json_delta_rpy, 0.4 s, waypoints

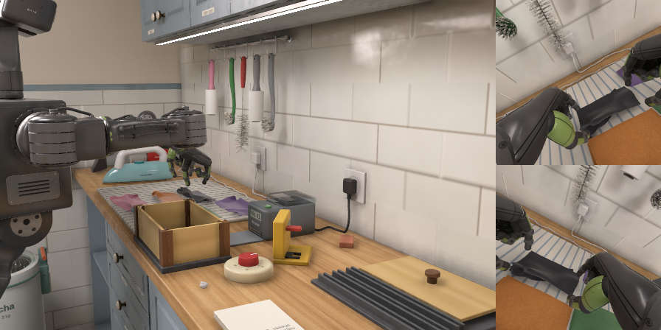R 595 91 85, 6 23 -97, 96 -27 0, 25, tips 15 20 125, 15 75 125, 7 43 74, -10 40 66, -21 39 59. L 632 226 89, -7 -23 -97, -96 27 0, 25, tips 15 -19 124, 15 -75 126, 7 -43 74, -10 -40 66, -21 -39 60. Base. Camera -303 -1184 406, 65 74 -17, 75 -66 -1

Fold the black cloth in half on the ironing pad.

{"right": {"position": {"x": 0.2, "y": 0.4, "z": -21.1}, "rotation": {"roll": 0.0, "pitch": 0.8, "yaw": -0.5}, "grip": 0.12, "thumb": {"thumb_x": 0.5, "thumb_y": 7.8, "thumb_z": -0.8}, "index": {"index_x": 0.5, "index_y": -7.1, "index_z": -0.8}, "middle": {"middle_x": -0.6, "middle_y": 0.0, "middle_z": -1.7}, "ring": {"ring_x": 0.0, "ring_y": 0.0, "ring_z": -1.0}, "little": {"little_x": 0.5, "little_y": 0.2, "little_z": -0.4}}, "left": {"position": {"x": -4.2, "y": 0.5, "z": -16.8}, "grip": 0.17, "thumb": {"thumb_x": 0.1, "thumb_y": -7.8, "thumb_z": -0.8}, "index": {"index_x": 0.0, "index_y": 8.0, "index_z": -0.8}, "middle": {"middle_x": -0.1, "middle_y": 0.0, "middle_z": -0.4}, "ring": {"ring_x": 0.1, "ring_y": 0.6, "ring_z": -0.6}, "little": {"little_x": 0.0, "little_y": 1.0, "little_z": 0.0}}}
